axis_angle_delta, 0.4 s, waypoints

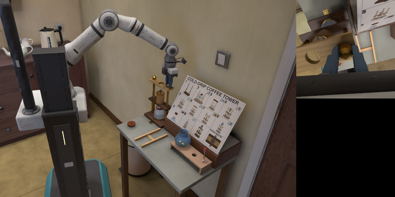R -40 -625 296, 0 0 -100, -99 -14 0, 24. Base. Camera -1246 -141 929, 83 -25 -49, -27 -96 3

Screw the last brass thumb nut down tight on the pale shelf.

position: 0.0 0.0 0.0; rotation: 0.00 0.00 -1.00 5.4; gripper: 1.5
base: 0.0 0.0 0.0
